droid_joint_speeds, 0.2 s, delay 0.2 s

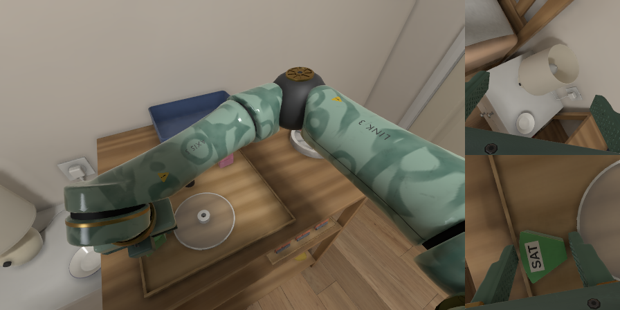R joints 109 6 -98 113 -142 106 76, 449 35 835, 33 0 -94, -3 -100 -1, 56. L joints 65 127 -10 127 -103 85 57, 399 460 1166, 70 29 -66, 65 -63 42, 110. Torso joints 185. Base. Head -25 43. Camera 213 -35 1222, 66 -31 -68, -42 -91 0

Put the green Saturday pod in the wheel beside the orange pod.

[0.00, 0.00, 0.00, 0.00, 0.00, 0.00, 0.00, 0.60, 0.00, 0.00, 0.00, 0.00, 0.00, 0.00, 0.00, 0.00, 0.000, 0.000, 0.000, 0.00, 0.00, 0.00]
